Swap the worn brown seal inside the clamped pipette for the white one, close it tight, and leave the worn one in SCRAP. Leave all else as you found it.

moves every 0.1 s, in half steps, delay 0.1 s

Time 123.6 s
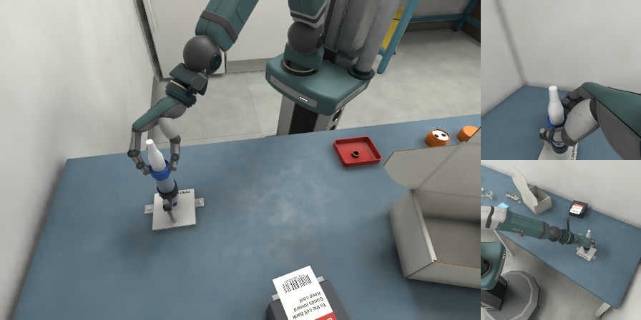C551 R459601330511572431401502486035t515521624i522570625m504571625e530523433

R498494489553462512500t500498500i500503500m500503500
R501494486565444521500t500496500i500505500m500505500
R504496484564428532500t500496500i500506500m500505500
R505498487561414539500i500504500
R509498490553408545500t500499500
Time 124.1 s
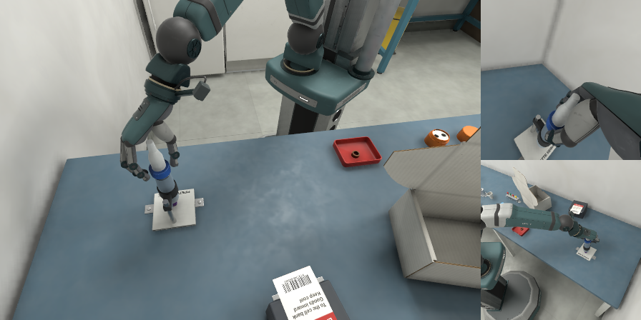C551 R460601329514597481418501443045t515516625i521576626m504576625e526527427

R514500493543404551500
R517502496531404561500t500501500
R516504502521408567500
R513506505512420571500
R513506505504434571500t500506500i500495500m500496501
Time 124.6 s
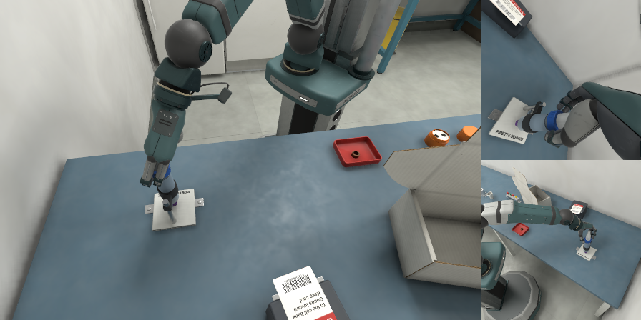C551 R461601329461592506489502401046t515516625i521578626m504577625e528527425

R511506507498452559500
R507506506496470542500t500505500i500494500m500495500
R500502500500494508500i500498499m500499499
R495496497504516474500t501513497i500492498m500497498
R491494494502540447500t502525493i500485496m500493498
